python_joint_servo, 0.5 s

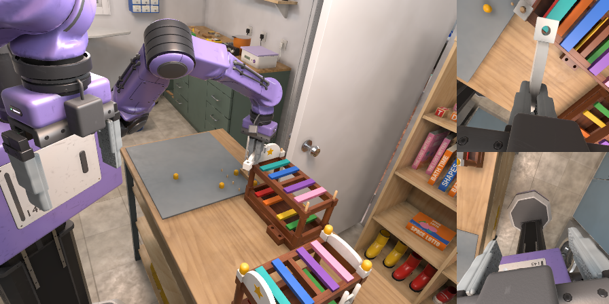R joints 153 31 75 97 97 130 -162, 348 -90 544, 0 0 -100, 0 -100 0, 94. L joints 141 -14 -57 115 66 -71 35, 368 483 281, 0 0 -100, 100 -1 0, 11. Torso joints 805. Base. Camera 644 -273 793, -37 76 -54, 87 49 10
right.servo_j([2.665, 0.547, 1.310, 1.689, 1.699, 2.275, -2.830])
right.gripper.move(0.094)
left.servo_j([2.464, -0.252, -0.991, 2.011, 1.148, -1.246, 0.618])
left.gripper.move(0.011)
torso.move(0.805)
base.move(0.000, 0.000, 0.000)

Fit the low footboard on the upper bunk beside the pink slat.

right.servo_j([2.663, 0.545, 1.310, 1.689, 1.700, 2.273, -2.828])
left.servo_j([2.376, -0.115, -0.807, 1.510, 1.051, -1.402, 0.813])
left.gripper.move(0.006)
